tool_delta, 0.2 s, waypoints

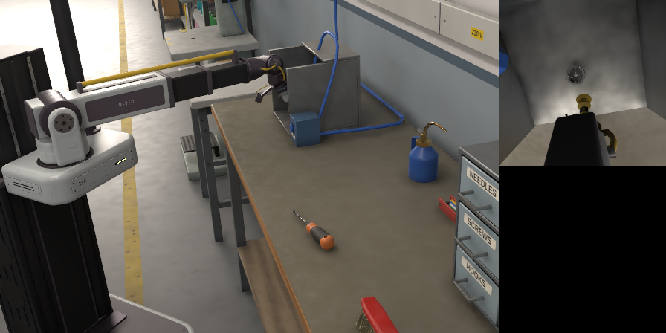R 94 747 2025, 40 92 8, 19 0 -98, 40. Camera 795, -4 42 91, 100 9 0

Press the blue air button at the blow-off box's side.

R455517472500516500500
